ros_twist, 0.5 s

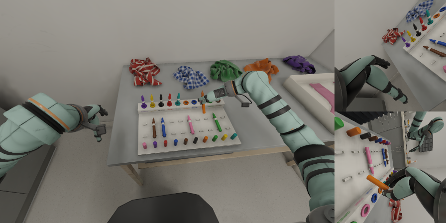R 529 -237 109, 50 20 -84, -23 97 9, 9, tips 13 28 104, 20 50 105, 5 49 105. L 400 169 177, 0 0 -100, -100 0 0, 81, tips 13 10 103, 18 -89 104, 3 -90 105. Base. Camera 151 -11 540, 61 -9 -79, -13 -99 2

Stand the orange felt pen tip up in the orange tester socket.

right_twist: {linear: {x: 0.087, y: 0.114, z: 0.013}, angular: {x: 0.22, y: -1.00, z: 0.23}}
right_gripper: {position: 0.000}
right_thumb: {thumb_x: 0.000, thumb_y: 0.000, thumb_z: 0.000}
right_index: {index_x: 0.000, index_y: 0.000, index_z: 0.000}
right_middle: {middle_x: 0.000, middle_y: 0.000, middle_z: 0.000}
left_twist: {linear: {x: 0.000, y: 0.001, z: 0.000}, angular: {x: 0.00, y: 0.00, z: 0.00}}
left_gripper: {position: 0.081}
left_thumb: {thumb_x: 0.000, thumb_y: 0.000, thumb_z: 0.000}
left_index: {index_x: 0.000, index_y: 0.000, index_z: 0.000}
left_middle: {middle_x: 0.000, middle_y: 0.000, middle_z: 0.000}
cmd_vel: {linear: {x: 0.000, y: 0.000}, angular: {z: 0.000}}
